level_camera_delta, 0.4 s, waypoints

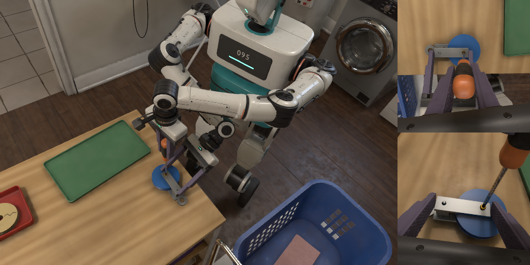R -2 955 514, -64 62 -46, -59 0 81, 99. L -29 815 539, 1 100 0, -70 1 71, 29. Base. Camera 999, 7 79 60, 100 -9 0

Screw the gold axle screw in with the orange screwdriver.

R499501499500500500490 L499495501501452501471 B501500500
